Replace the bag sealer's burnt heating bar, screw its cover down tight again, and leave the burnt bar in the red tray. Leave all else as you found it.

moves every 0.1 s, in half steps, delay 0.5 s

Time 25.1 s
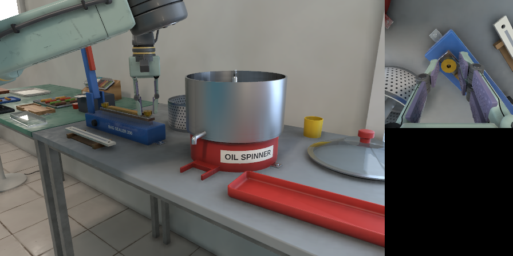C517 R466548461500600500400500496031e484486373

R500500500500616500500
R500500500500616500500
R500500500500614500500e503508500
R500500500500616500500
R500502500501608502469
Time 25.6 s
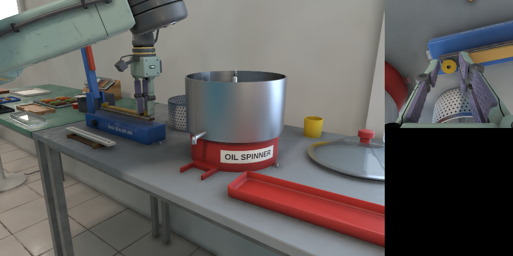C517 R466549461500600500449500586031e484486372

R500500500500572500500
R498498501500526500500
R500500500500462500500e501506502
R500500500500410500500
R500500500500388500500e508526501
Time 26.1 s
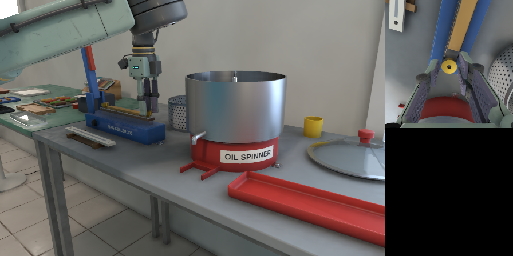C517 R466549461500600500551500586031e484486373

R500500500500384500500
R500500500500384500500
R500500500500382500500e507528502
R500500500500384500500
R500500500500382500500e505524503
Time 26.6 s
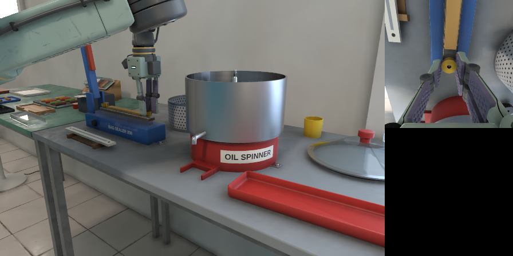C517 R466549461500600500551500586023e484486373

R500500500500382500500
R500500500500382500500e504522505
R498500501500382500500
R498500501500384500500e503518503
R498500501500382500500
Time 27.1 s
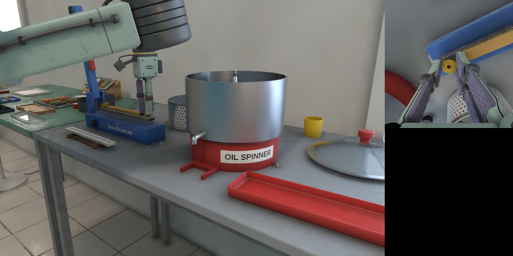C517 R466549461500600500450500587022e486494373

R500500500500384500500e501514504
R500500500500384500500
R498500501500384500500
R498500501500382500500e500500500
R498500501500384500500e497476497
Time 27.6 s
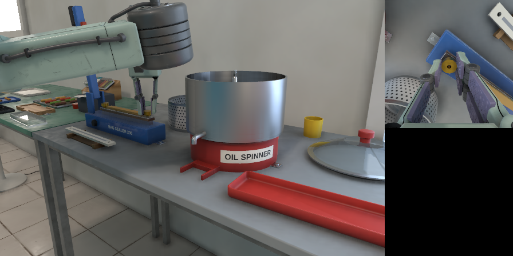C517 R466548461500600500400500496022e487500374

R500500500500386500500
R500500500500384500500e502508499
R499500498500382500500
R497500500500384500500e500494494
R500500500500382500500e497478497
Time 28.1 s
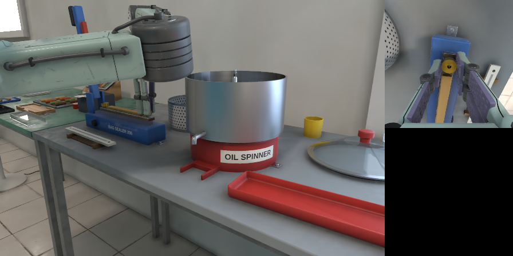C517 R466548461500600500456500410022e487504375

R500500500500384500500
R500500500500384500500e501512502
R500500500500390500500
R500500500500432500500
R500500500500474500500
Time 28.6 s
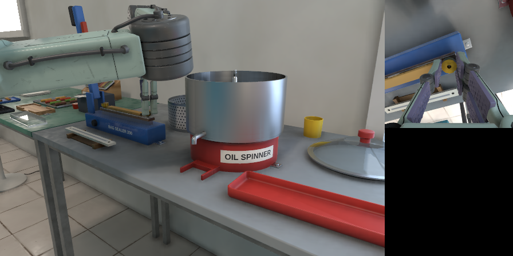C517 R466548461500600500558500419022e487503375

hold
hold
R500500500500546500510e499488498
R500500500500592500509
R500502500500612500500e499482493
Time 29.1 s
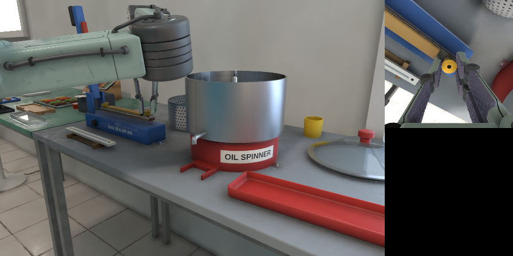C517 R466548461500600500600500497022e488504375

R500502500501614502500
R500500500500614500500e498478494
R500500500500614500500
R501498502500612500500e496476498
R500498500500610500500
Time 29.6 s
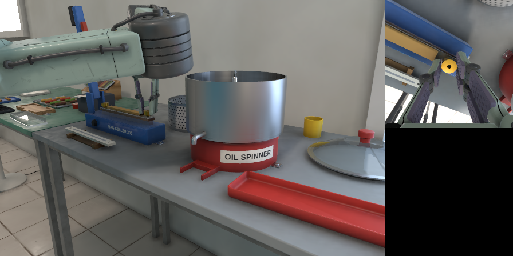C517 R466548461500600500595500469026e487503375

R500500500500610500500e496478495
R500502500500610500500
R500500500500610500500e496478495
R500498500500612500500e495472497
R502500499500612500500e493470495
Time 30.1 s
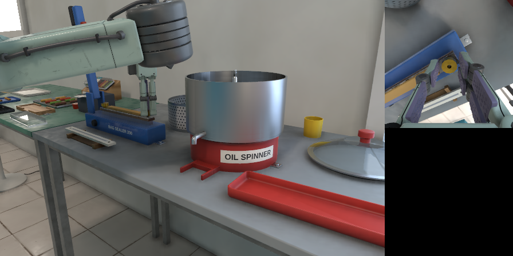C517 R466549461500600500521500402031e487498374

R500500500500614500500
R500500500500614500500e492472497
R500498500500612500500
R500500500501612502500
R500500500501614502500e500500500
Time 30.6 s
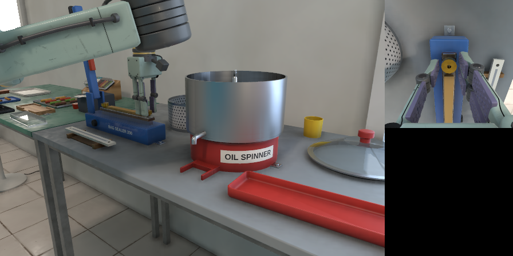C517 R466548461500600500428500431031e486492373

R499500498500612500500
R499500498500612500500e500500500
R500500500500612500500e501504502
R500500500500614500500
R500500500500612500500e502504499
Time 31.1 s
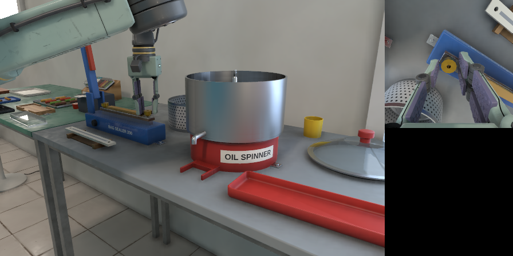C517 R466548461500600500404500527031e484485373

R500500500500612500500
R500500500501612502500
R500500500500606500469
R500500500500570500500
R500500500500524500500
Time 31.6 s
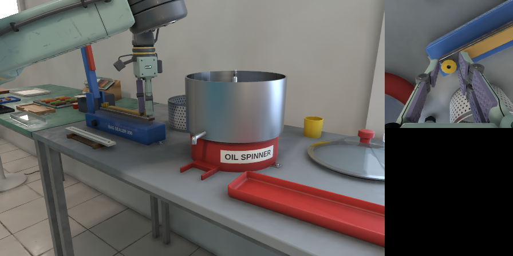C517 R466549461500600500473500596031e484485373

R500500500500464500500e503508500
R500500500500414500500
R500500500500392500500e510530502
R500500500500386500500e508526501
R500500500500386500500
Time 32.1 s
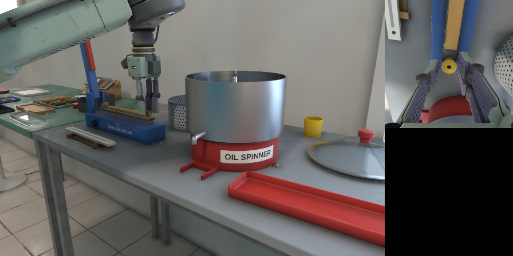C517 R466548461500600500559500580031e483483373

R500500500500388500500e507526502
R500500500500386500500
R500500500500388500500e505524503
R500500500500388500500
R500500500500386500500e504522505
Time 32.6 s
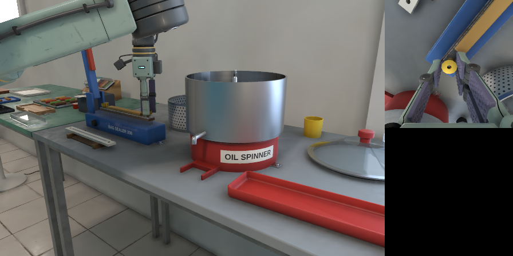C517 R466548461500600500494500600023e485488373

R498500501500390500500
R498500501500388500500e502518506
R498500501500386500500
R498500501500390500500e503518503
R498500501500388500500
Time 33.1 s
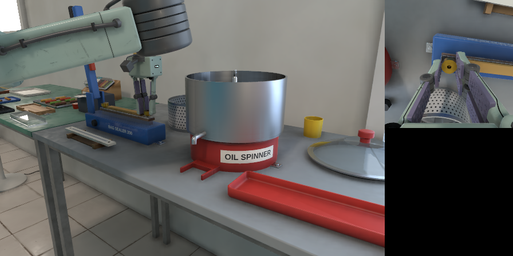C517 R466548461500600500411500545022e486495373

R498500501500388500500e501514504
R500500500500388500500
R498500501500388500500e502508499
R497500500500388500500e499484496
R497500500500386500500e499484496
